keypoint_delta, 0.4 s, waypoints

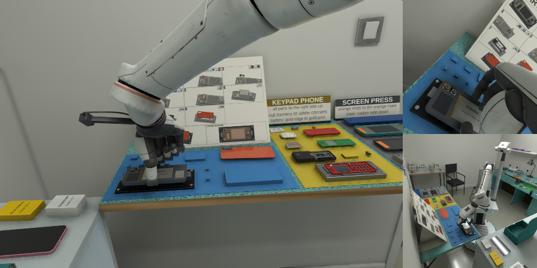R -139 355 586, -1 100 1, -1 -1 100, 29, tips 22 31 153, 23 101 155, 9 62 106, -14 57 93, -31 55 85. Camera 378, -2 39 92, 100 6 0

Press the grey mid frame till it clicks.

R497495500506499492505500501t501500504i499501505m500500500r500500499l500500500
